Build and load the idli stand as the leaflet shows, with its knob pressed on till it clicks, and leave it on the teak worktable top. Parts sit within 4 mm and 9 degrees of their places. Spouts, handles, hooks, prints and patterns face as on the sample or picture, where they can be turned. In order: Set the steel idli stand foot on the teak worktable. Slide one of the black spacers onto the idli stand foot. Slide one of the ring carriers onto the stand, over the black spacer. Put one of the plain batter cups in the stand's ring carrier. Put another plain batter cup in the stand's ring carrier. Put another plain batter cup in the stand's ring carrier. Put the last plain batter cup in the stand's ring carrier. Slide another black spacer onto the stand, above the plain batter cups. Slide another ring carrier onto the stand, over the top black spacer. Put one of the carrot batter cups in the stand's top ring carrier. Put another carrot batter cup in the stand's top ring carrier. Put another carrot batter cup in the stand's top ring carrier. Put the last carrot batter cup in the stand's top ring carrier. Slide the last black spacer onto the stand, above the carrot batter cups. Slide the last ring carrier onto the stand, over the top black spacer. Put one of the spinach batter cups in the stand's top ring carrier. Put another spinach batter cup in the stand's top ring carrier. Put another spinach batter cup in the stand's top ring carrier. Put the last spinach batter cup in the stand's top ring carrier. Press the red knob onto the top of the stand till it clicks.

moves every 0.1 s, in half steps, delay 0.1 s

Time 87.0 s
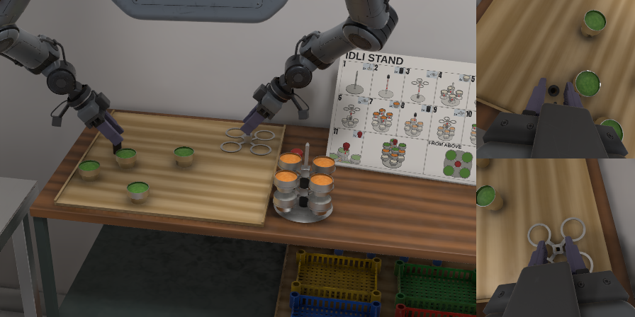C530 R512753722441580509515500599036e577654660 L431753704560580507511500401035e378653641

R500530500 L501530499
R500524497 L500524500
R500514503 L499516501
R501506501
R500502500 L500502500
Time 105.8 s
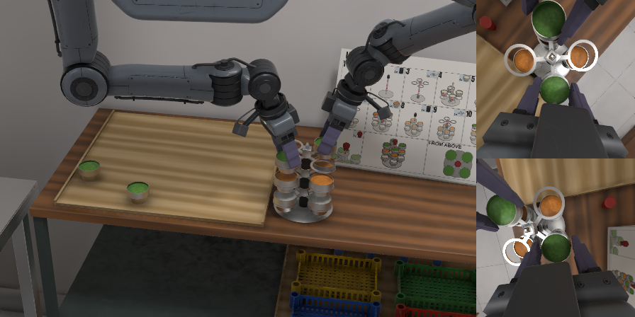C530 R557728656466594506515500599058e628623608 L537727640532594512537500407052e429673625

hold
R500496500 L500496500
R500482500 L497480500
R496466499 L491462503
R476454498 L470458510501502499500
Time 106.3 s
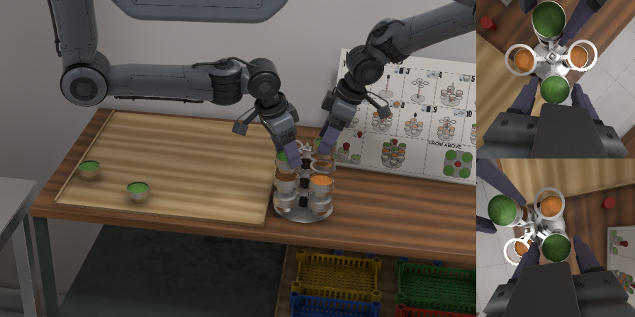C530 R557726656466594505515500599063e629622609 L536726639532594512537500407063e429673625

R452454497 L442466515501504496500
R425466495 L413482520501506496500
R410482490 L404496524501506496500
R404496490 L399508526501506496500
R404508490 L401516527501506496500
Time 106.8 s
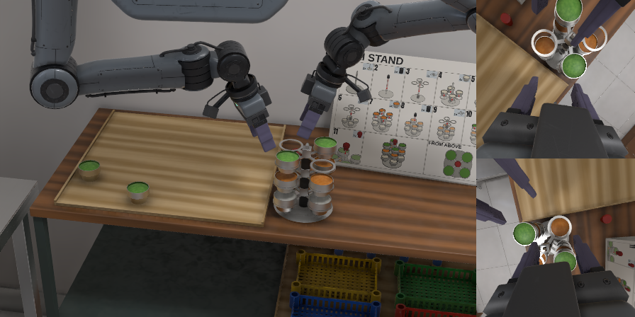C530 R542716655466594506515500599063e625629610 L519718644535593512533499406063e411671618

R405518492 L402522526501506496500
R410526493 L405526526501506496500e451472436
R411534492 L402530526501506496500e452472460
R411538495 L404532527501506496500e448472478
R412538493 L404534524501506496500e443472494
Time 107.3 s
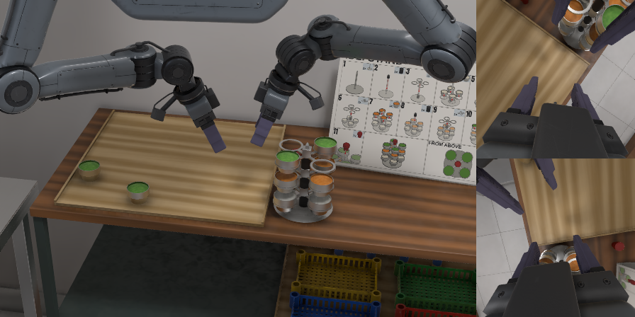C530 R516722653466594505515500599063e607652612 L492725652540591511527500404063e395664599

R412538493 L405534526501506496500
R412538493 L405532526501506496500
R412536493 L405532526501506496500
R411534495 L405530526500506494500
R411532495 L402528526500506494500
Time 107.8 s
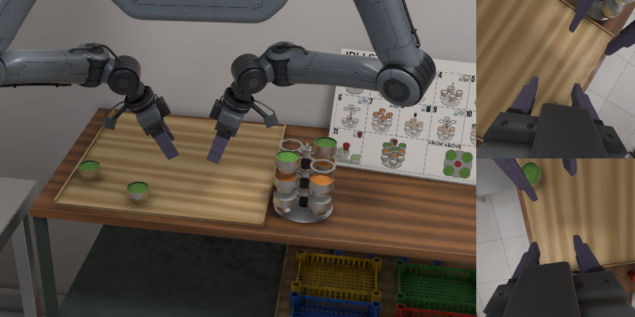C530 R492733652467594505515500599063e587665614 L466734659545589510521500402063e379656601

R411530495 L402528526501506496500
R412530493 L404530524501506496500
R412532493 L404530527501504496500
R410534493 L404530527501506496500
R414534495 L406530524501506496500
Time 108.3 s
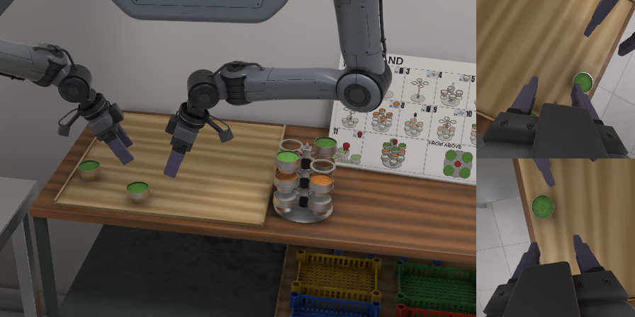C530 R467742650467594505515500599063e568671621 L439742667549587508516500401063e368647606

R422532495 L413530523501504496500
R439526495 L431526518500504497500
R458518497 L452520514499504499500
R479510498 L477510508
L496504501500500500500
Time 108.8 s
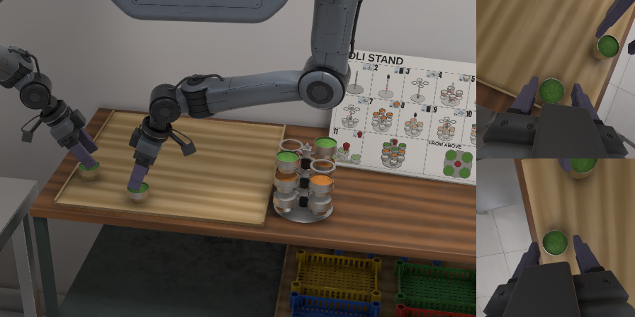C530 R448750649467594505515500599063e550672626 L418749673553585506511500401063e364644613

L501500499
hold
R501502499 L499502501
R501512499 L501514501
R504524499499500501500 L506524500
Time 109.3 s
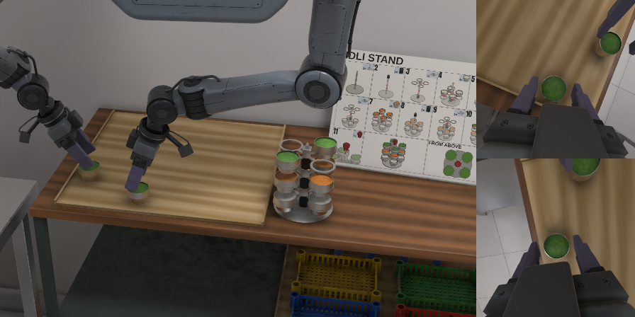C530 R447750649466594505515500599063e549672626 L417750673553585506511500401063e364644613

R504528499 L506528500
R501526499 L501524499
R499514499 L500514500
hold
hold
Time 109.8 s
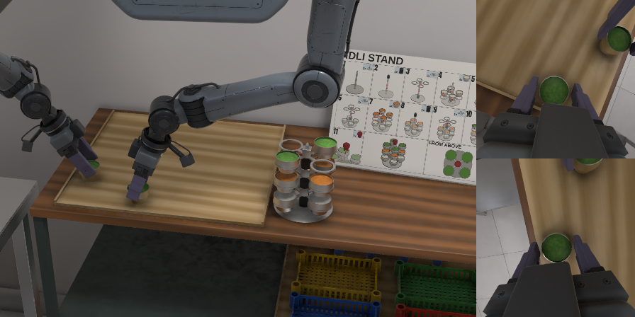C530 R447756649466594505515500599063e548672626 L418756673553585506511500401063e367648615

hold
R500500500500500500487 L499500499500500500487
hold
hold
hold
hold
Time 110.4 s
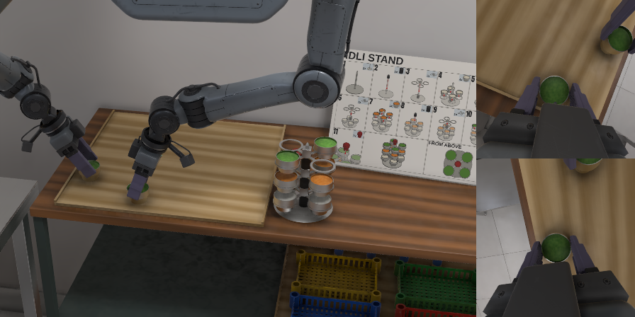C530 R448756649466594505515500599053e548672626 L418756673553585506511500401052e367648615

hold
R500498500 L500496500
R500484500 L501482501
R503466500e514500503 L506464500
R521450499 L528450497500502500500
R541440496 L555442494500504500500
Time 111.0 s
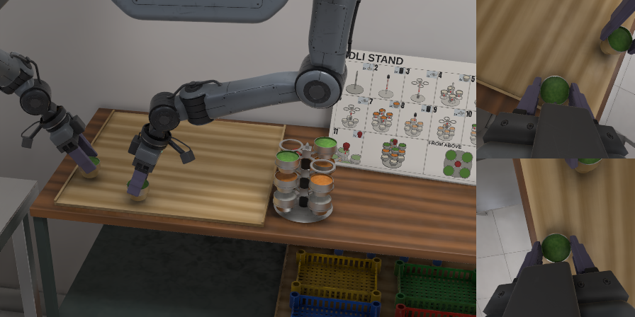C530 R448753649466594505515500599053e550672627 L419752673553585506511500401052e366646614

R565442492 L581448491500506500500e504504487
R576448492 L593458490500506500500
R585454492 L601466491501506499500
R586458491 L601470491501506499500
R586460491 L599472490500506500500
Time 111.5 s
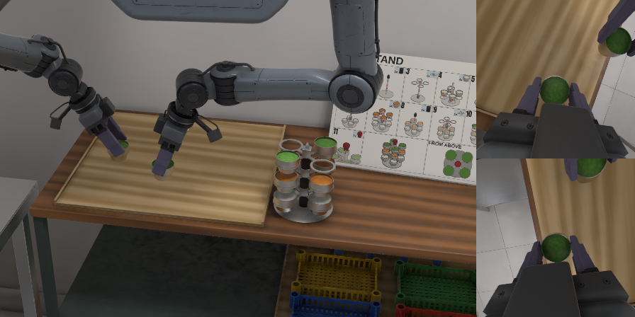C530 R463739647466594505515500599053e568671619 L437739670552585504507500400052e367647611

R588460493 L601472488499506499500
R588462493 L602474490499508499500
R586464491e570468471 L601476491500508500500
R589466491 L599476490500506500500
R589466491 L601474488500506500500
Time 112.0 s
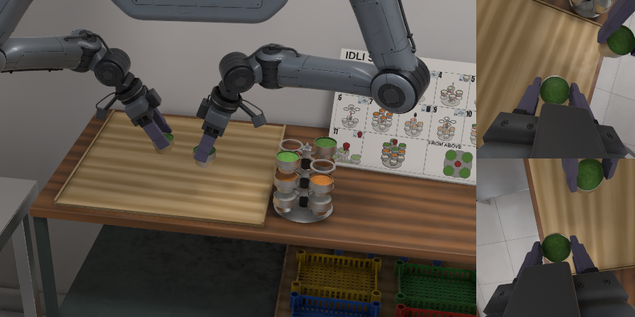C530 R487727644466594505515500599053e588664609 L465732667553585500500500400052e379657615

R589468488 L601474488500506500500
R591468490 L601472491500506500500
R592470491 L601474491500506500500e576534523
R592472491 L601474491500506500500e580530522
R592476488 L601476488500506500500e580524525
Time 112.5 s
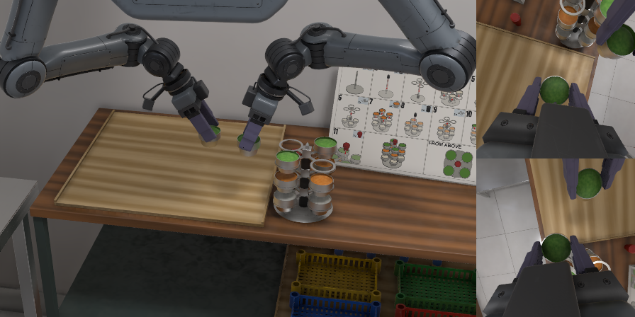C530 R515717641466594505515500599053e609649604 L495724664553585497494500400052e397667621

R591482490 L601478491500506500500e582520526
R593494490 L602482490500506500500
R593506490 L602486490500506500500
R586522491 L599492490500506500500
R574534492 L589498491499506499500
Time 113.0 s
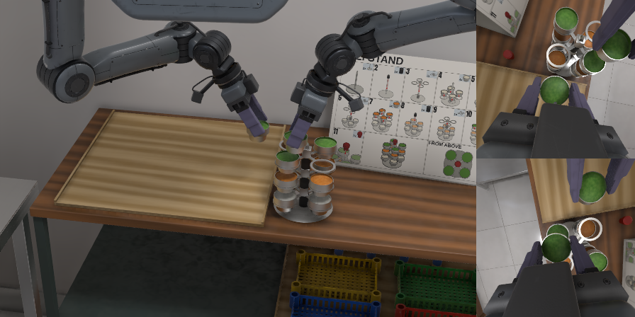C530 R540714637466594505515501599053e629620604 L523719660552585494488500401052e420672628

R555532494 L567506494500504500500
R537522495 L545508495501502499500
R517512497 L523506497
R506504500
R500500500
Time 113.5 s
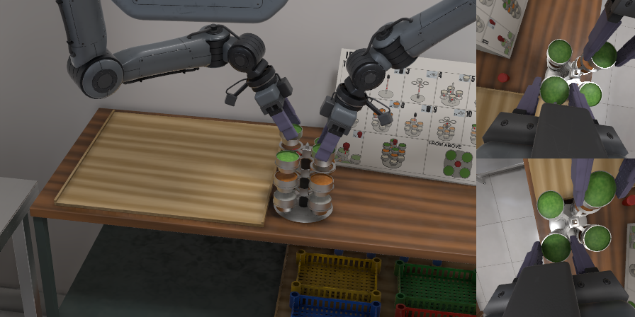C530 R554721636466594505515500599053e633609606 L540720658553585492485500401052e433672632

hold
hold
hold
R499510501 L501510499499502501500
R500520503 L503520500
R501524501 L501524501
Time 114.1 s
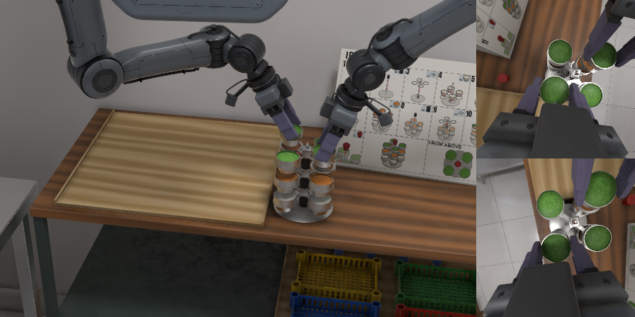C530 R554722636466594505515500599053e633610605 L540721658552585492485500401052e433672632

R500524500 L500526500
R500520500 L500520500
R500512500 L500512500
L500504500
hold
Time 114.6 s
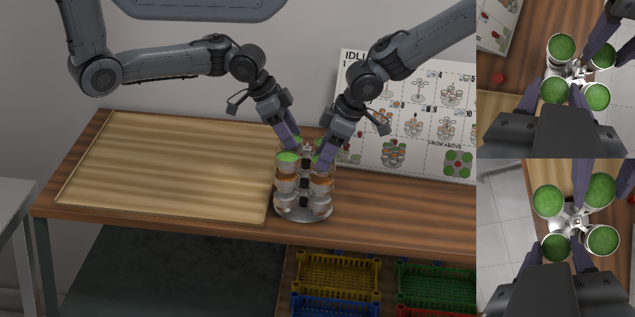C530 R554727636466594505515500599053e631615603 L540727659552585491484500401052e432671634

R500500500
L500500500
R500500500500500500511 L500500500500500500511
hold
hold
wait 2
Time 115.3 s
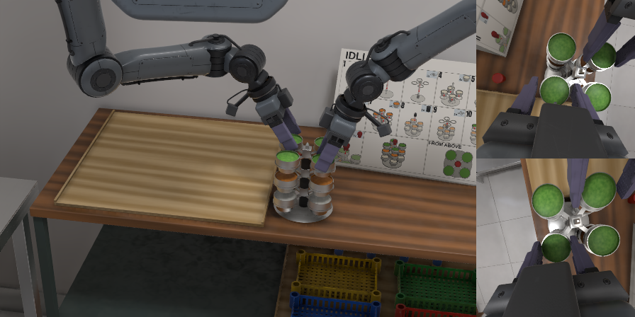C530 R554727636466594505515500599055e631615603 L540727659552585491484500401063e432672634

hold
R500498500
R499480501 L500494500
R500462506500502500500 L500486500
R500456528501504499500 L501476501501498501500
R492458555500506497500 L499470499500496503500
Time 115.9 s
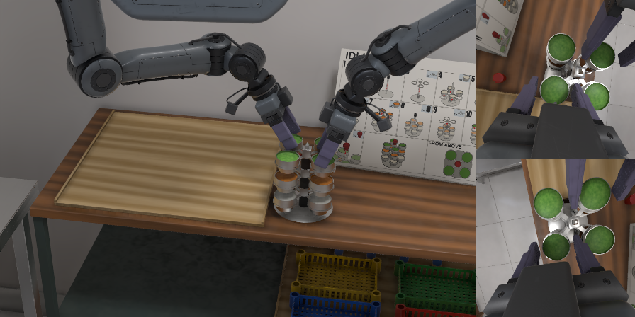C530 R554723637466594505516500599064e632612605 L540725659552585492484500401063e432672633

R489474580500508497500 L490468501499494504500
R489490597500508497500 L483470503500490506500
R488504605497508497500 L475478503501488507500
R489514603497510497500 L467486501501486510500
R488528599499512496500 L467492501501484510500
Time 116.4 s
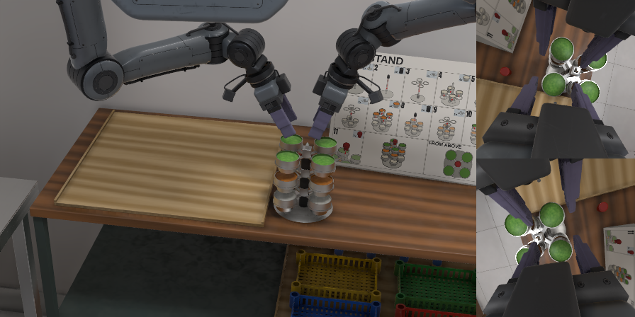C530 R552718659469595507523500597064e628624610 L537717659549587496492500400063e432672630

R486542592500512494500 L469496500500484508500
R482558582499510496500 L463500500500484508500
R484570572499510496500 L458504502500484511500
R485578565500510497500 L458508502498486510500
R487584558500508497500 L459510501500486508500
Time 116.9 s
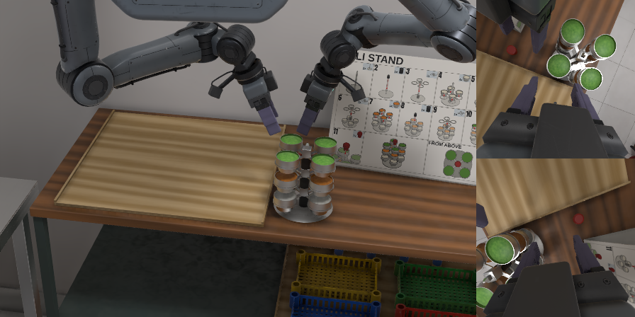C530 R548731683473596509533501594064e613645622 L527717659541591503507500400063e428673624

R488582556500508497500 L463512500500488508500
R488576556500508497500 L472508503500490506500
R492556549501506496500 L483508503499492504500
R492534538500504497500 L489506500499494504500
R498514521 L496502499
